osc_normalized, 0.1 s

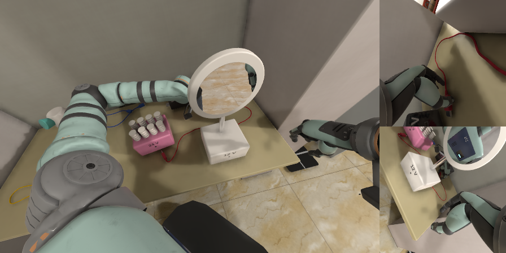R 440 -64 932, 18 -9 -98, 47 88 0, 18, tips 12 18 105, 13 60 105, 5 37 63. L 541 259 812, 24 23 -94, -69 72 0, 18, tips 13 -18 104, 13 -62 105, 5 -36 62. Base. Head 35 42. Camera 193 48 1246, 42 43 -80, 56 -82 -15

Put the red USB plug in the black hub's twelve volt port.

[0.001, 0.002, -0.001, 0.000, 0.000, 0.000, 0.56, 0.000, 0.000, 0.000, 0.000, 0.000, 0.000, 0.000, 0.000, 0.000, 0.003, 0.000, 0.005, -0.006, 0.014, -0.001, 1.00, 0.011, -0.072, -0.032, 0.012, 0.071, -0.032, 0.000, 0.000, 0.000, 0.000, 0.000, 0.000, 0.000, 0.000]
